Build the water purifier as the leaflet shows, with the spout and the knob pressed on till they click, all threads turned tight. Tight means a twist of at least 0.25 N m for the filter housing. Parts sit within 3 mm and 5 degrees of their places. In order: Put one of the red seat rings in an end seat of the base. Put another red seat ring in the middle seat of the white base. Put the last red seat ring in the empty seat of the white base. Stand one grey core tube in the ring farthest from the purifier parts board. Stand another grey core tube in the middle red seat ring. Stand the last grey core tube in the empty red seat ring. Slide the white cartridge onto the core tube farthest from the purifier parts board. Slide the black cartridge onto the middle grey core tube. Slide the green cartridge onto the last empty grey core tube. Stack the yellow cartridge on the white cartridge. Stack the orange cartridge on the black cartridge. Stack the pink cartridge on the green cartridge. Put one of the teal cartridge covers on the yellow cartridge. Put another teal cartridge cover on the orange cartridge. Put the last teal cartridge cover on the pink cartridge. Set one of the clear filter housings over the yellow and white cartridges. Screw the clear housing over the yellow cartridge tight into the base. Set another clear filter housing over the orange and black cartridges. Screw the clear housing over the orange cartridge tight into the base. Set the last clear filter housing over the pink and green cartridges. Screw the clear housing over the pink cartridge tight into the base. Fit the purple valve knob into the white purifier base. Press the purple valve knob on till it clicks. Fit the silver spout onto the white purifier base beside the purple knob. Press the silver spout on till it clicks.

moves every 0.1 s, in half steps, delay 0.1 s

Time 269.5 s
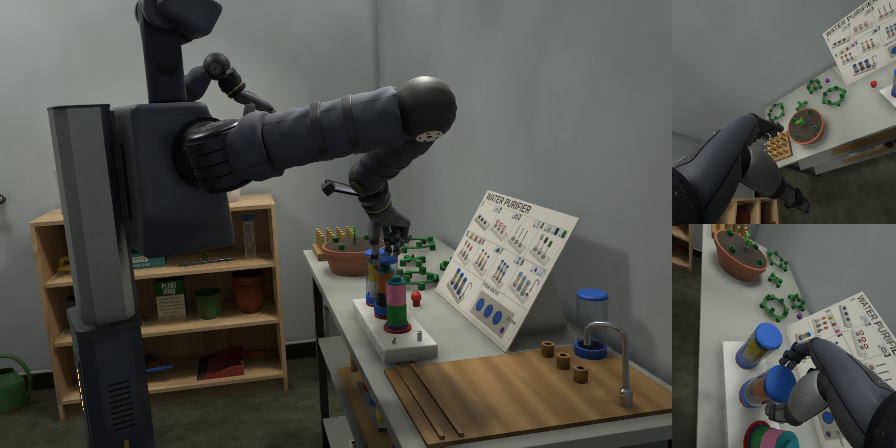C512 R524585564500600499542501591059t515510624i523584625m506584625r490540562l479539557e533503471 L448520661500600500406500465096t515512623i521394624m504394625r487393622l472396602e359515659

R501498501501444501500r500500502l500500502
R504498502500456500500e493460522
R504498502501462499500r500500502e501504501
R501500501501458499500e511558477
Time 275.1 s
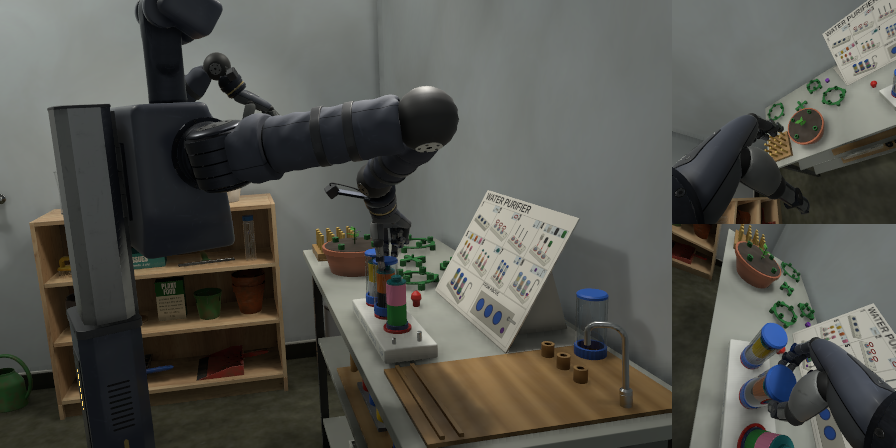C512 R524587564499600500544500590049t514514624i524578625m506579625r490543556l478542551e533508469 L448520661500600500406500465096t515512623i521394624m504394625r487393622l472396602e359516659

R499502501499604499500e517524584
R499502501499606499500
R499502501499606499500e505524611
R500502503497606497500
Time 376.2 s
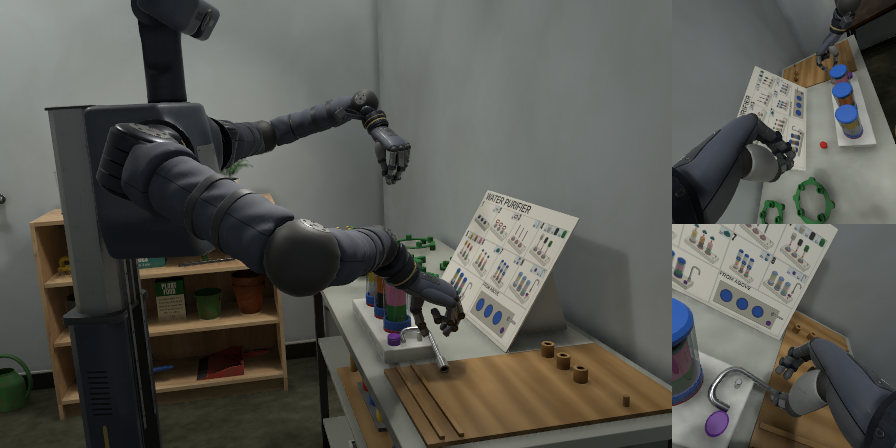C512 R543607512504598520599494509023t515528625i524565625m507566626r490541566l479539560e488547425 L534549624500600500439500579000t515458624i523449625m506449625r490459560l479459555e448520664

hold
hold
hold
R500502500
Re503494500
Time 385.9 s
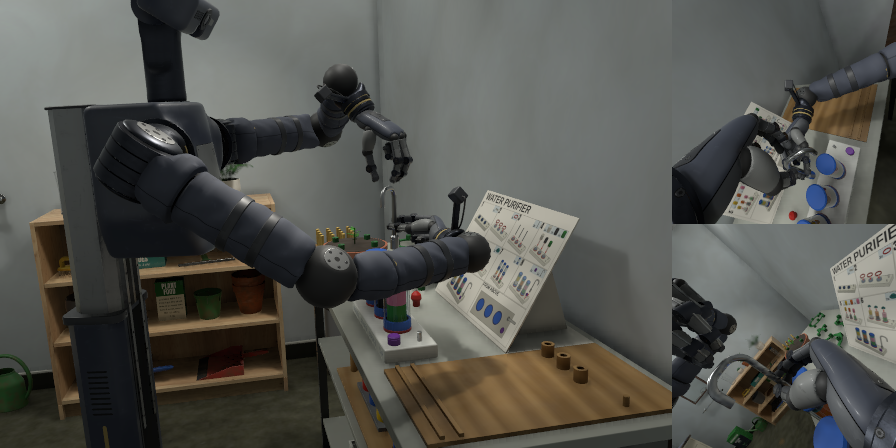C512 R529565553414501551551496586004t515538624i523557625m506557626r490542556l478541551e494564462 L525538548500600500413500550027t515474624i524433626m507432625r490460566l479461560e493515637

L503524495500482500500t500496500i500506500m500505500
L501514499t500496500i500506500m500505500
Rt501516494m499491495r500501499l500501499 L500506500t500496500i500506500m500505500
Lt500496500i500506500m500505500
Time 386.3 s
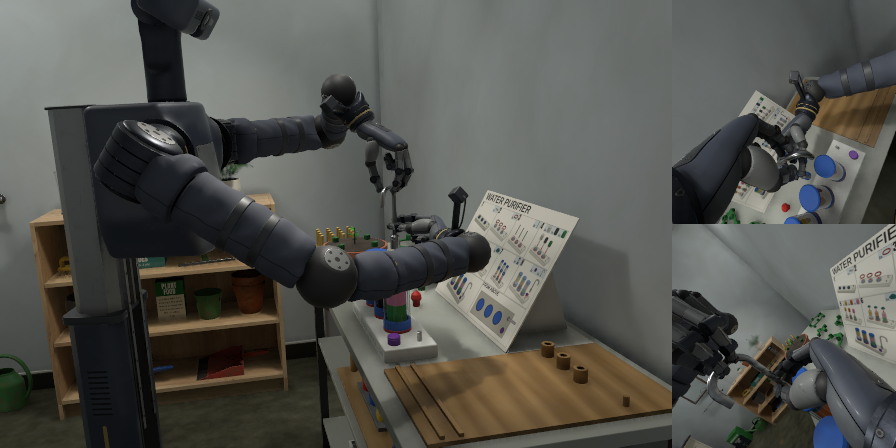C512 R529564552414501551551496586004t515538624i523557625m506557626r490542556l478541551e494564462 L526543547500600500408500538015t515470624i524440626m507438625r490460566l479461560e495517634

Lt500496500i500506500m500506500
Lt500496500i500506500m500506500
Lt500499499i499502499m500501499
Lt500493498i499504498m499503498r500500499l500500499
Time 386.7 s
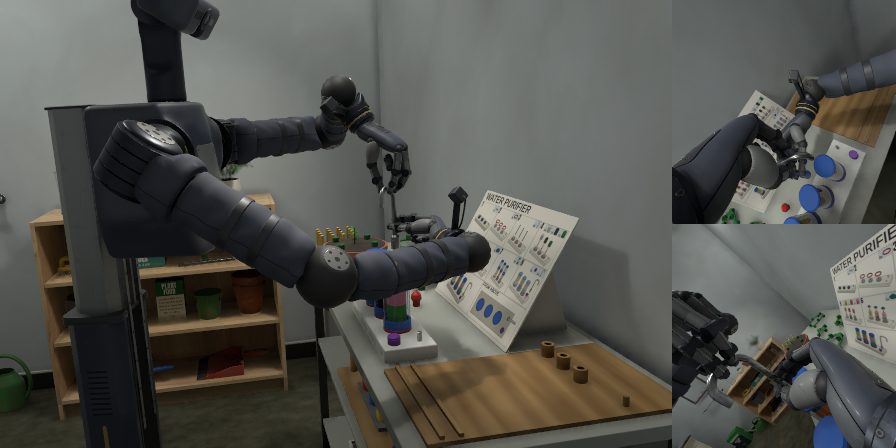C512 R529564552414501551551496586004t514538624i523557625m506556625r490543555l478542550e494564462 L526543547500600500408500538007t515467625i524446626m507444626r490460566l479461560e495517634

Lt501486495i498506496m499505496r500500497l500500497
Lt502481494i499506497m499507497l501500497
Lr500500497
Lt502483494i498508497m499508497r500500497l501499498
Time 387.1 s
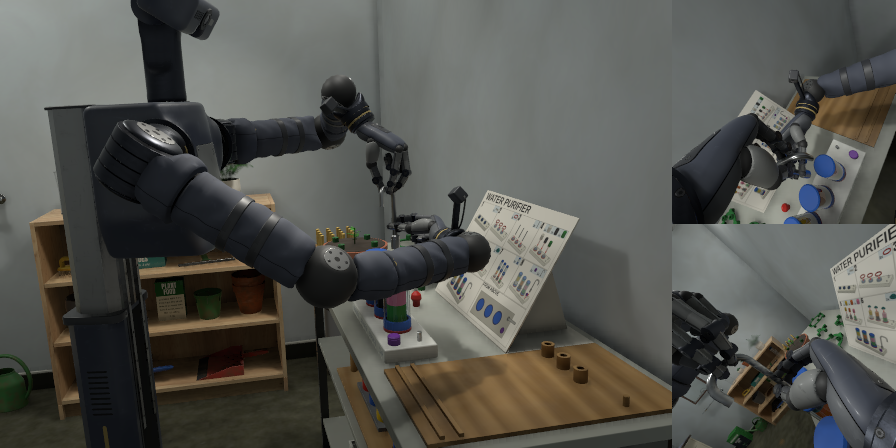C512 R529564553414501551551496586004t515538624i523557625m506556625r490543555l478542550e494564462 L526543547500600500408500538004t515465624i524448626m506445625r490460563l479461557e495517634

Ll501500498
Li497509496r500500497l500500498
L499498499r500499497l500500498
L499496499
Lr500499498l500499498
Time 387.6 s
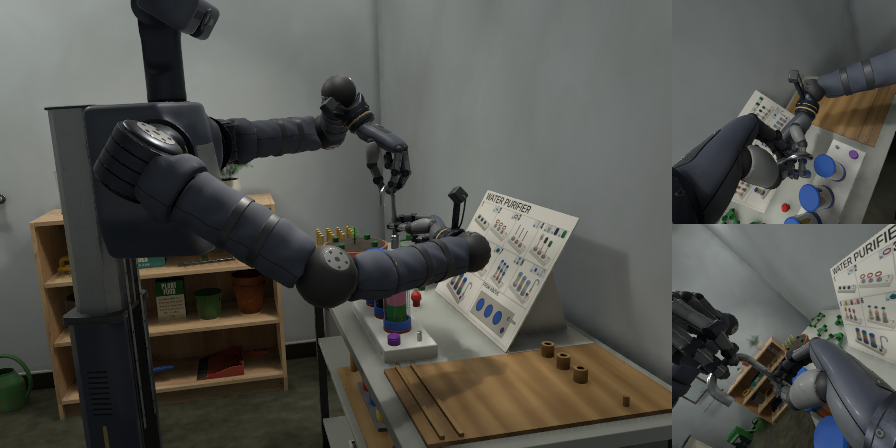C512 R529564553414501551551496586004t515538624i523557625m506556625r490543555l478542550e494564462 L526543547500600500408500538003t514464624i524448625m506445625r490460559l479460554e495517634

hold
hold
Rt500509498i499496499m500496499 Lm500508496r500499499l500499498
Rt499500500i500499500m500499500
Rt500499500i500501500m500501500
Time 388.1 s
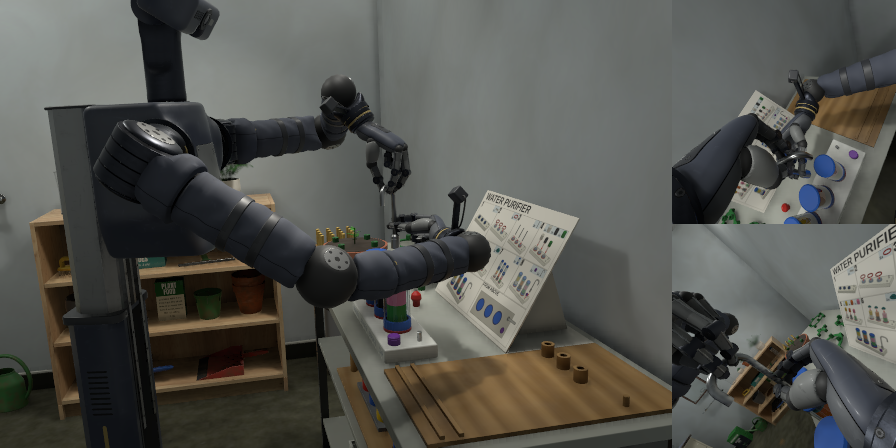C512 R529564552414501551551496586004t515537624i523557625m506556625r490543555l478542550e494564462 L525543547500600500408500538003t514464624i523448625m506445625r490459557l478459552e495517634

Rt500498499i500503499m500503499 Lt503484495r499499499
Rt500497500i500504500m500504500
Rt500492500i500509500m500508500r500499502l500499501
Rt500490500i500509500m500510500r500498506l501498505
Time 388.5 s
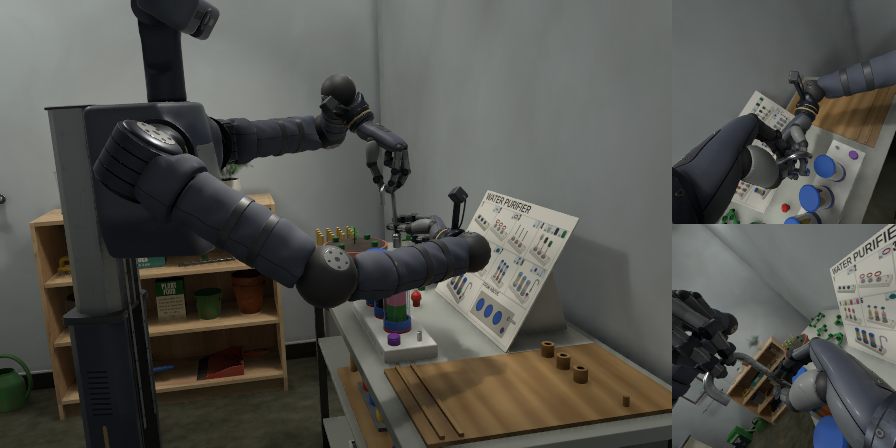C512 R529564552414501551551496586010t515535624i523560625m506559625r490543555l478542550e494564462 L525543547500600500408500538002t515464624i523448625m506445625r490458556l478459551e495517634

Ri500507500m500508500r500499504l500498504
Rr500497504l501498506
Rr500499505
Rl501499504
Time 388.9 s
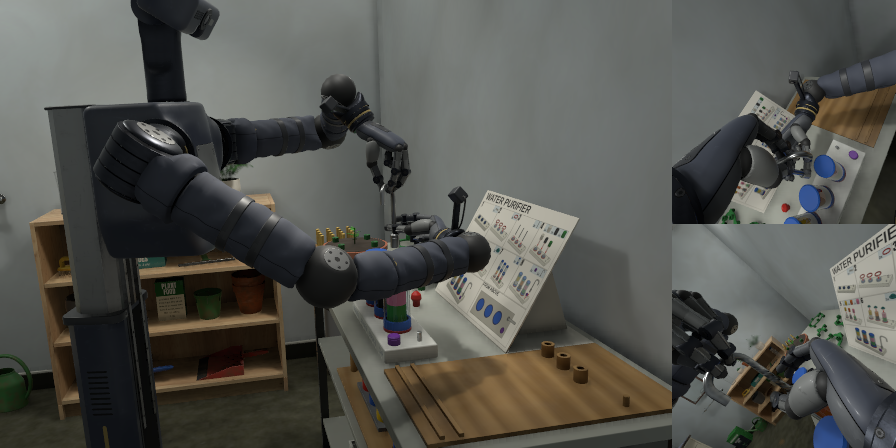C512 R529564553414501551551496586028t515525624i523568625m506568625r490541560l478540555e494564462 L525543547500600500408500538002t515464624i523448625m506446625r489458556l478459551e495517634

hold
R512500492r500500502
R532500479
R550498472r500500501
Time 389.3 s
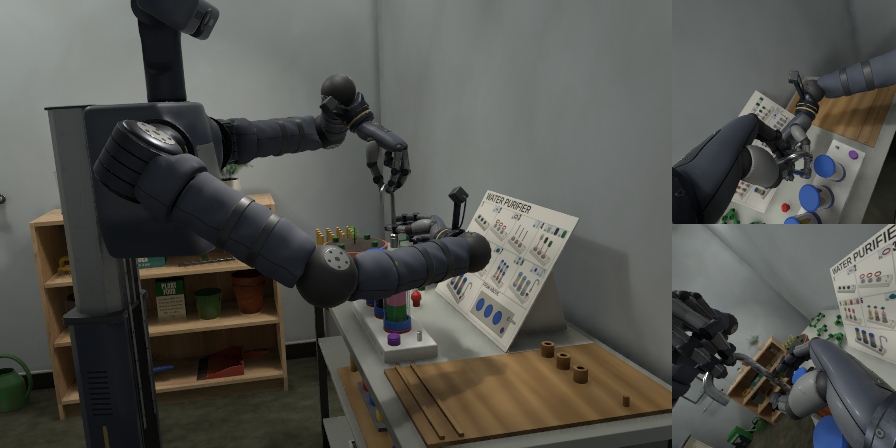C512 R530565552414501551551496586029t515525624i523569625m506569625r490540565l479539559e494564462 L525543547500600500408500538002t515464624i523448625m506446625r489458556l478459551e495517634

R550498472500498500500
R537500478
R516500491
hold
